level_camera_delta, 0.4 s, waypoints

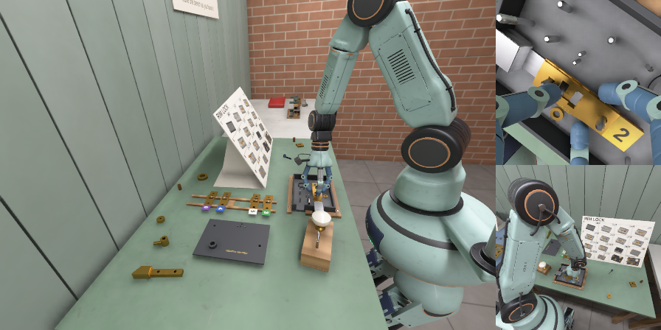R 230 499 673, -5 95 -31, 15 31 94, 39, tips 0 -26 146, 24 15 147, -23 15 146. Base. Camera 524, -3 49 87, 100 6 0

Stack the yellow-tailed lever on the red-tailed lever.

R494452497502490503505t500497501i501500500m497500501 B500500500
